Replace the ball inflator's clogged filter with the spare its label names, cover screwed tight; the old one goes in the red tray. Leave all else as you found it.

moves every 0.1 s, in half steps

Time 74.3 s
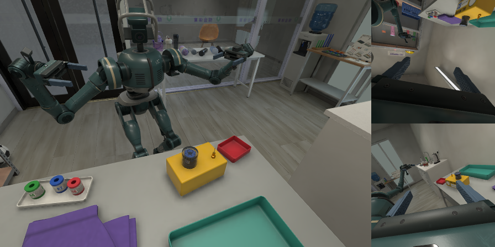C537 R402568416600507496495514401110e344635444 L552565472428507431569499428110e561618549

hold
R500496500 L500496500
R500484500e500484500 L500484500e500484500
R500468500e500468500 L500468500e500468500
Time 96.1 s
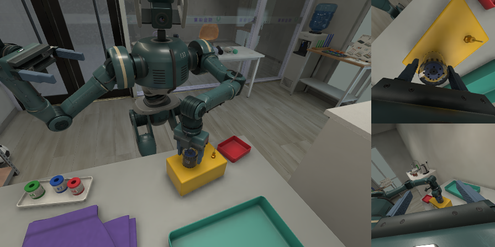C537 R429541363599507486485514402110e375607397 L510623362500600500581500441070e554574422

L500502500500616500500
L500502500500616500500e500504500
L500500500500614500500
L500500500502614500500
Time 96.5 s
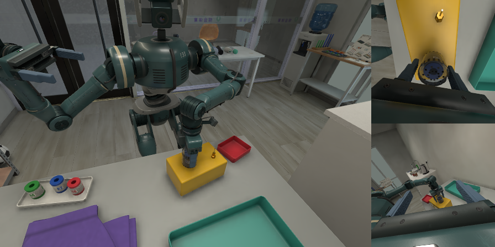C537 R429541363599507486485514402110e375607397 L510624362500600500511500401070e554574422

L502502500502614500500
L500500500500614500500
L500500500500616500500
L500500500500610500500
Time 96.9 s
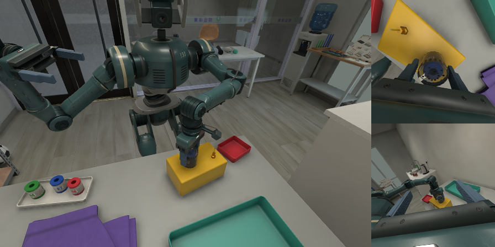C537 R429541363599507486485514402110e375607397 L510624362500600500435500424070e555573422

L500502500502584500500
L500500500502556500500
L500500500500526500500
hold
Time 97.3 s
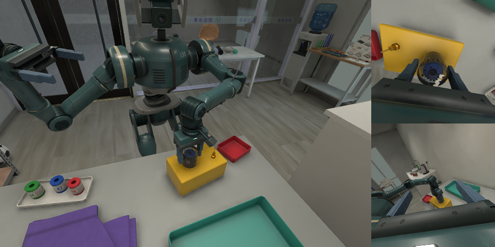C537 R429541363599507486485514402110e375607397 L510624362500600500413500451070e554572422

L500500500500502500500
hold
hold
L500500500500498500477
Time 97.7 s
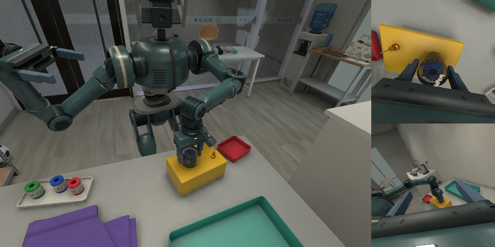C537 R429541363599507486485514402110e375607397 L510624362500600500412500452070e554572422

hold
hold
hold
L500500500500494500500
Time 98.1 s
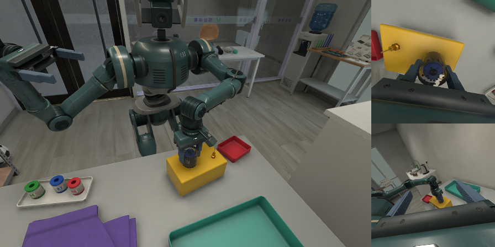C537 R429541363599507486485514402110e375607397 L510624362500600500413500451059e554572422

L500500500500466500500
L500500500500432500500
L500498500498404500500
L500498500498390500500
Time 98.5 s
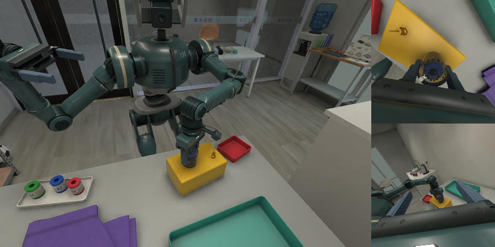C537 R429541363599507486485514402110e375607397 L510624362500600500449500414059e554572422

L500498500498386500500
L500498500498384500500e500508500
L500496500498382500500
L500496500498384498500
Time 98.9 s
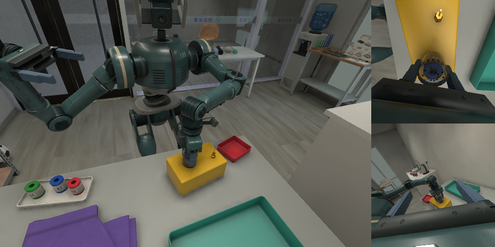C537 R429541363599507486485514402110e375607397 L510624362499600501529501404059e554574422

L500496500498384498500
L500496500498382498500
L500496500498384498500
L500494500498384498500
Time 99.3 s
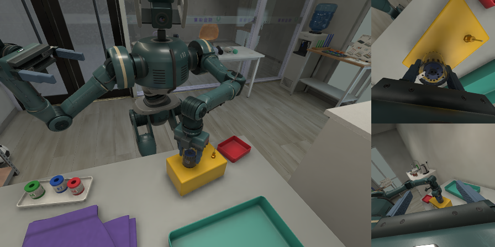C537 R429541363599507486485514402110e375607397 L510624362499600501590501457059e554574422

L500494500498384498500e494510497
L500494500498382498500
L500494500498384498500
L500494500498384498500
